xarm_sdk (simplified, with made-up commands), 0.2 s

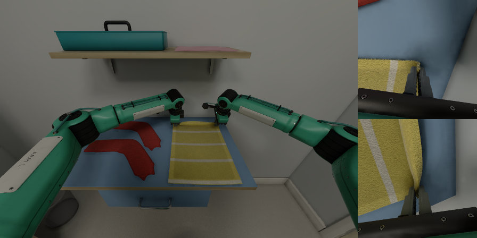R 751 -223 851, 37 0 -93, 93 0 37, 7. L 751 18 850, 36 0 -93, 93 0 36, 4. Base. Head 0 33. Camera 145 -1 1284, 83 0 -55, 0 -100 0
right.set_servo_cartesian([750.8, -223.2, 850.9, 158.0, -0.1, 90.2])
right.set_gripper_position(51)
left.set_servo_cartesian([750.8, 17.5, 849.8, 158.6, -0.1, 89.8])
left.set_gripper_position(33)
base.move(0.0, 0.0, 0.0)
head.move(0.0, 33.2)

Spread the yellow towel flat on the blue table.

right.set_servo_cartesian([773.1, -222.8, 848.2, 157.5, -0.1, 90.2])
right.set_gripper_position(49)
left.set_servo_cartesian([773.2, 17.8, 847.3, 158.2, -0.1, 89.8])
left.set_gripper_position(0)
base.move(0.0, -0.1, 0.0)
